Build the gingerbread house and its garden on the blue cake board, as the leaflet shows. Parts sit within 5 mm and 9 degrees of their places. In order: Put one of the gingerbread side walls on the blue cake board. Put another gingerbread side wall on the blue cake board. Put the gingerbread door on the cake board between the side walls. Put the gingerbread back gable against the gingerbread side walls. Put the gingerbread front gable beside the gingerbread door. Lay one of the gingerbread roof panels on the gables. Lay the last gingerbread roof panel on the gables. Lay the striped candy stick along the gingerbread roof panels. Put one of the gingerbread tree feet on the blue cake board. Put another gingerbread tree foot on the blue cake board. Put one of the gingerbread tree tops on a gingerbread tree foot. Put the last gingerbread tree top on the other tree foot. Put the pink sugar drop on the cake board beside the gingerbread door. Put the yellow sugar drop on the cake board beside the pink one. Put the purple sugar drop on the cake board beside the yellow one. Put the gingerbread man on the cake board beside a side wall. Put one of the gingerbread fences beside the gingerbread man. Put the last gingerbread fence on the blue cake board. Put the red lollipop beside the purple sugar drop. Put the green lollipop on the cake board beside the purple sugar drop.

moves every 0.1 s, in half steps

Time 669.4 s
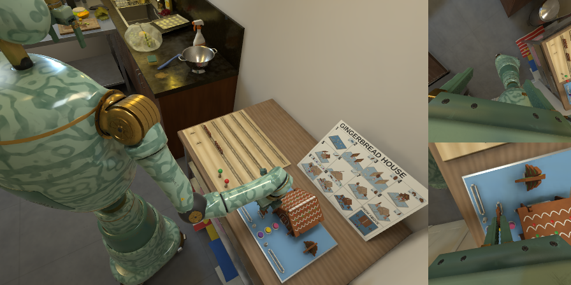C551 R558715340501600499588500547006e490663318 L367610456500600500596500472110e297562436

R500524500
R500522500
R500516500
R500510500
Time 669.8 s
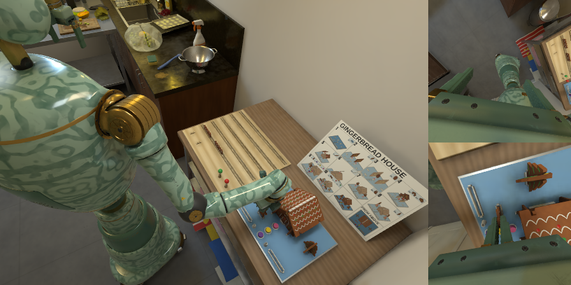C551 R559720341500600499588500547006e489664319 L367610456500600500596500472110e297562436

R500508500
R500506500
R500506500
R500506500
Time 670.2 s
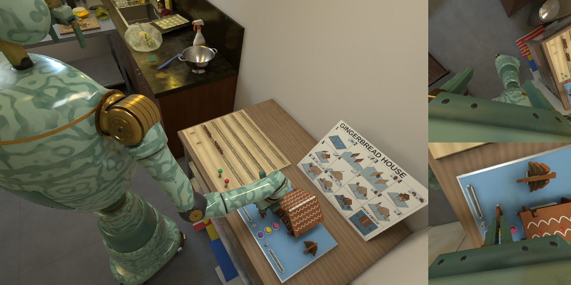C551 R559721341501600499588500547006e489664319 L367610456500600500596500472110e297562436

R500506500
R500504500
R500502500
R500502498
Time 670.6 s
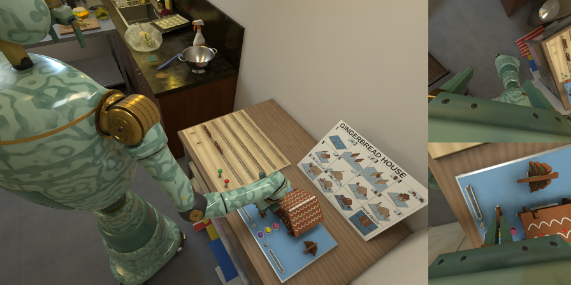C551 R559722341501600500588500547006e490664319 L367610456500600500596500472110e297562436

hold
hold
hold
R500500500500500500512
hold
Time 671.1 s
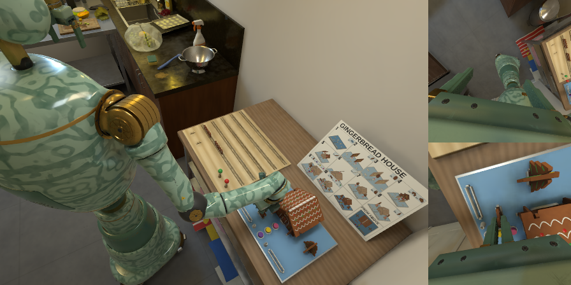C551 R559722340501600499588500547018e489664319 L367610456500600500596500472110e297562436

hold
hold
R500494500
R500478500
R498458500
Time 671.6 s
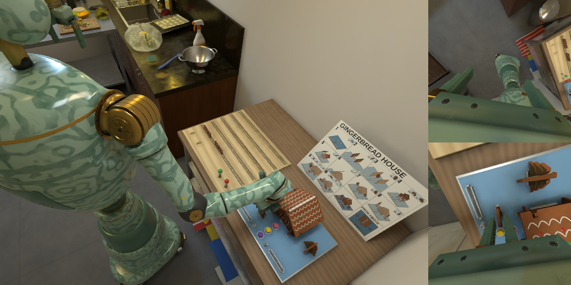C551 R559721341501600500588500547018e489664319 L367610456500600500596500472110e297562436

R492438510e498500500
R485432527498500500482
R471456557
R455486582
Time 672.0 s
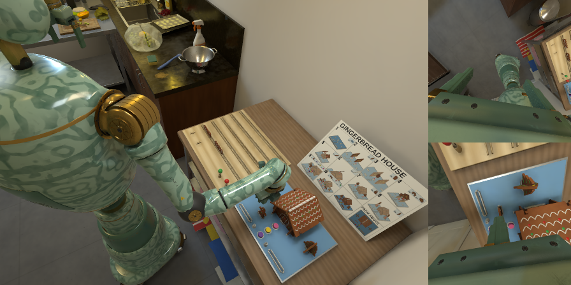C551 R555709347501600499589499547000e489664320 L367610456500600500596500472110e297562436

R448504596
R448508598e483524546
R448508596502500502500e482522551
R450506596e484518550
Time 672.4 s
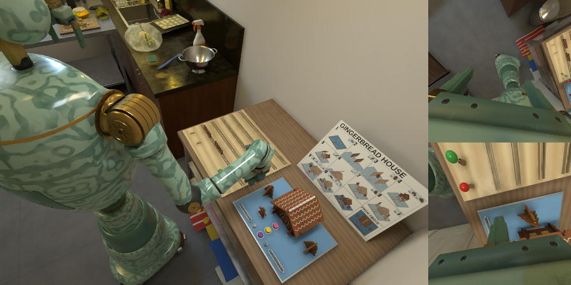C551 R545710367501600499589500546000e485669329 L367610456500600500596500472110e297562436

R450506596e486516552
R450508596e487516556
R450506596e485512558
R449506594
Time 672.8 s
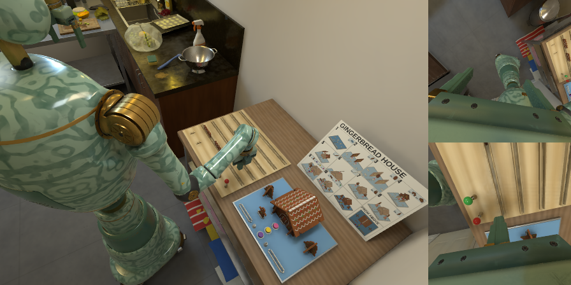C551 R535712388501600499589500546000e482672341 L367610456500600500596500472110e297562436

R447506594
R447508594
R450508596
R450506596
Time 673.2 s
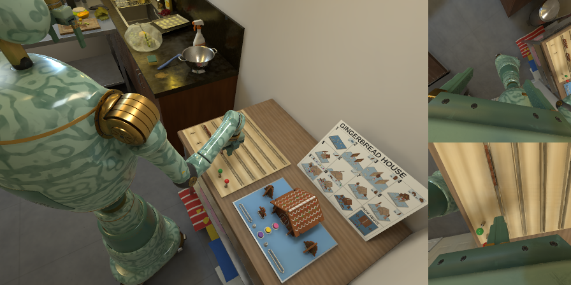C551 R524713408500600499589500546000e480673354 L367610456500600500596500472110e297562436

R450506596
R449506594
R449506594
R449506594
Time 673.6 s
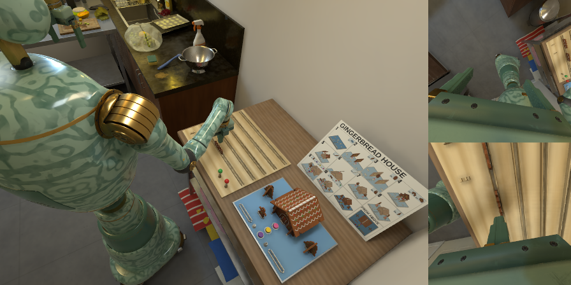C551 R514715429500600499589500546000e477670368 L367610456500600500596500472110e297562436

R449506594
R451506593
R451506593
R454508587502500502518
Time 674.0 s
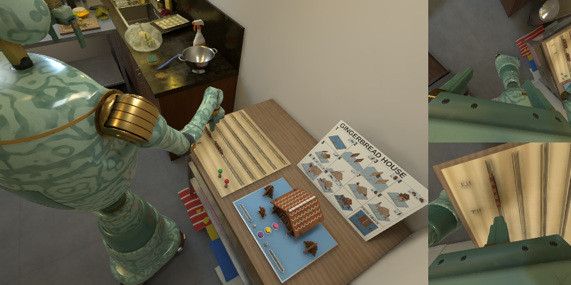C551 R503717449500600499588500547000e476664383 L367610456500600500596500472110e297562436

R465516562
R480524535
R493520514502500500500
hold
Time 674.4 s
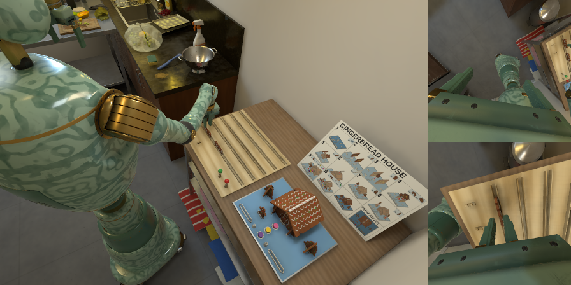C551 R498721459500600499588501547018e476659391 L367610456500600500596500472110e297562436

R500502500
hold
hold
hold
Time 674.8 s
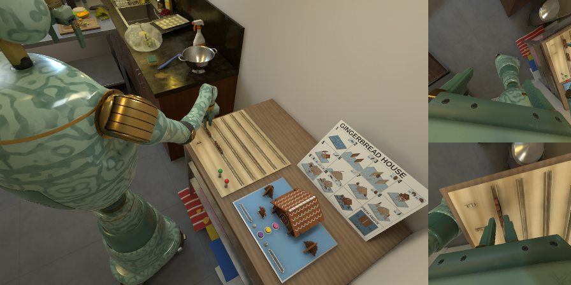C551 R498721459500600500588500547018e476660391 L367610456500600500596500472110e297562436

R502516498
R501532496
R500540498
R500538498
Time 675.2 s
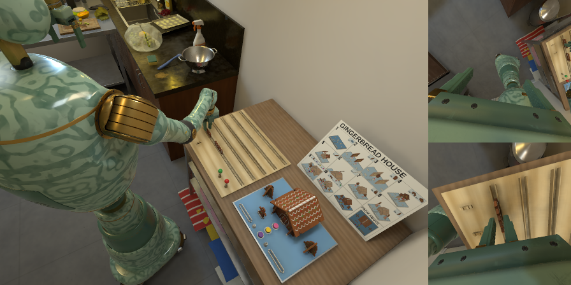C551 R498728459500600500588501547018e477659391 L367610456500600500596500472110e297562436

R500530500
R502522500
R500512500
hold
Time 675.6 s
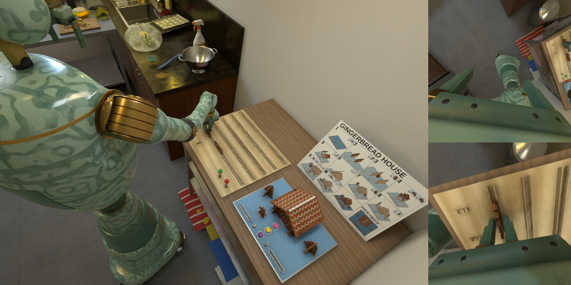C551 R498732459500600500588500547018e477658392 L367610456500600500596500472110e297562436

hold
R500498498500498500489
hold
hold
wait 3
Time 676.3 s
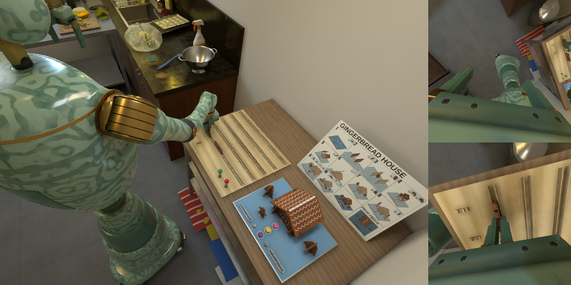C551 R498732458500600500588500548006e477658392 L367610456500600500596500472110e297562436

R500486500
R500472500
R498464500
R498464500
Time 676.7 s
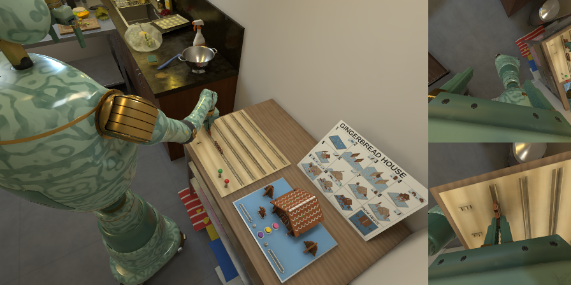C551 R498727458500600500588500548006e477659391 L367610456500600500596500472110e297562436

R500478500
R502492498
hold
hold
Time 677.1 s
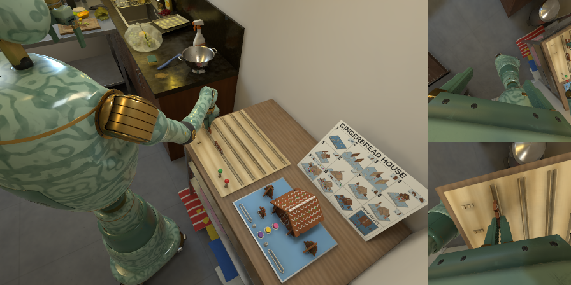C551 R498724458500600500588500548006e476660390 L367610456500600500596500472110e297562436

R501476496
R504450487
R513446461
R525454432
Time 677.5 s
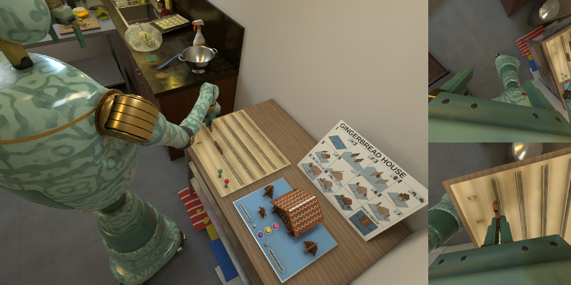C551 R500715453500600500588500547006e475662387 L367610456500600500596500472110e297562436

R535472409
R539490398
R540500396
R542500396
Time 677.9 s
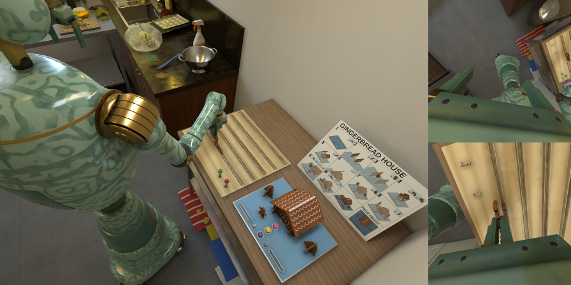C551 R508713432500600500588500547006e474670372 L367610456500600500596500472110e297562436

R540500396
R540500396
R542498396
R542498396
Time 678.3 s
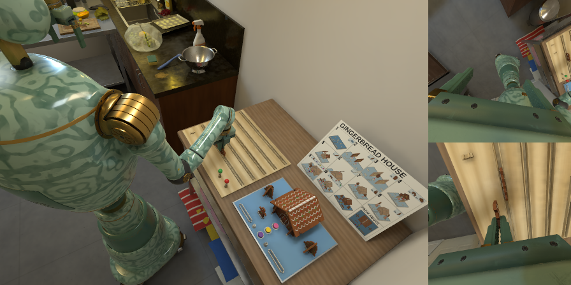C551 R517713410500600500588500547006e474674356 L367610456500600500596500472110e297562436

R540500396
R540500396
R540500396
R541498398
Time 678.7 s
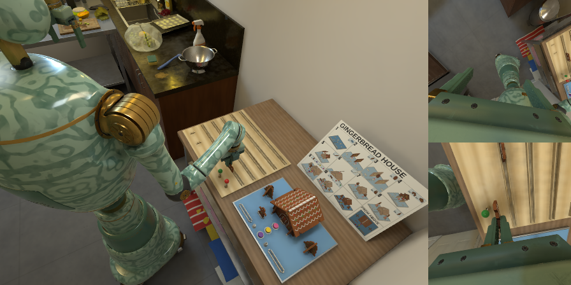C551 R525713388500600500588500547006e475674340 L367610456500600500596500472110e297562436

R539498398e503492434
R539500398e502490438
R539500398e502486438
R541498398e504482440
